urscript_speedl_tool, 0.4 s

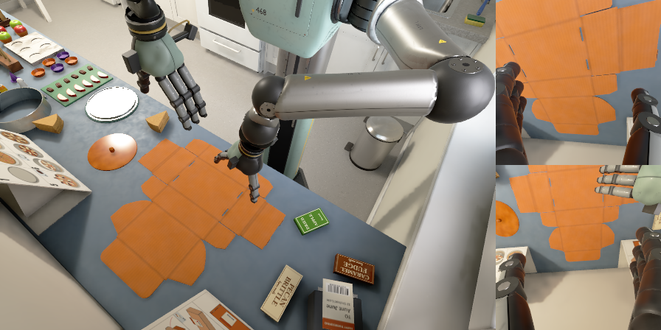R -154 379 431, 0 100 0, 81 0 -59, 126, tips 0 -75 145, 23 74 147, 0 74 147, -23 74 147. L -7 619 403, -19 98 11, 58 20 -79, 126, tips 0 76 145, 23 -74 147, 0 -74 147, -23 -74 147. Base. Camera 1672, 2 81 58, 100 -3 0

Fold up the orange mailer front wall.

speedl(in_tool([0.000, 0.000, 0.000, 0.00, 0.00, 0.00]), a=5) # right
rq_move(0) # right
set_thumb([0.000, 0.000, 0.000]) # right
set_index([0.000, 0.000, 0.000]) # right
set_middle([0.000, 0.000, 0.000]) # right
set_ring([0.000, 0.000, 0.000]) # right
speedl(in_tool([-0.021, 0.071, 0.029, -0.40, -0.07, -0.47]), a=5) # left
rq_move(0) # left
set_thumb([0.000, 0.000, 0.000]) # left
set_index([0.000, 0.000, 0.000]) # left
set_middle([0.000, 0.000, 0.000]) # left
set_ring([0.000, 0.000, 0.000]) # left
set_base([0.000, 0.000, 0.000])
